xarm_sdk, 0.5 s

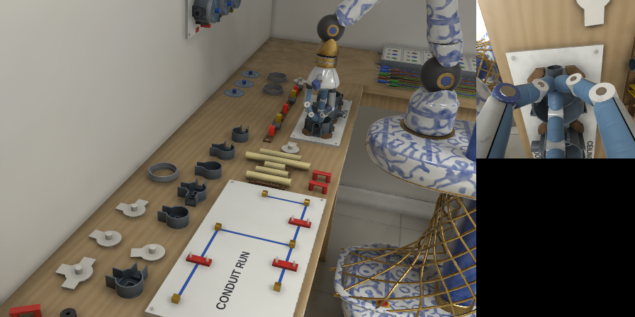R 376 143 72, -1 11 -99, 81 -59 -7, 0, tips 0 -8 146, 7 2 145, -8 5 146. Base. Camera 255 1476 655, 22 -84 -49, -96 -28 5
arm.set_servo_cartesian([376.2, 142.6, 72.3, -176.0, -4.8, 53.8])
arm.set_gripper_position(1)
arm.move_thumb(0.0, -7.7, 145.9)
arm.move_index(7.0, 2.0, 145.0)
arm.move_middle(-7.9, 4.7, 145.7)
base.move(0.0, 0.0, 0.0)

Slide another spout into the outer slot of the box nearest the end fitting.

arm.set_servo_cartesian([376.4, 142.3, 74.5, -176.0, -4.8, 53.8])
arm.set_gripper_position(94)
arm.move_thumb(0.0, -17.9, 145.9)
arm.move_index(15.1, 7.9, 145.7)
arm.move_middle(-15.5, 9.1, 145.9)
base.move(0.0, -0.2, 0.0)
